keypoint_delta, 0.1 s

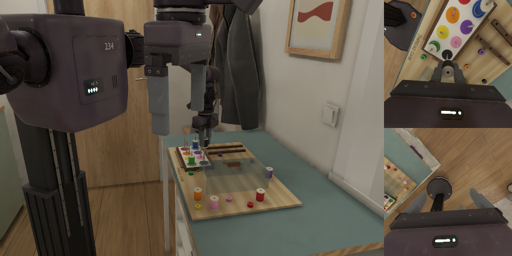R -14 108 368, 0 100 0, -40 0 -92, 110. L 59 436 1043, 0 100 1, 75 -1 67, 26. Base. Camera 559, 0 34 94, 100 -1 0

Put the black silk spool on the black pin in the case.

R501500500 L497502499480500482518500516 B500500500
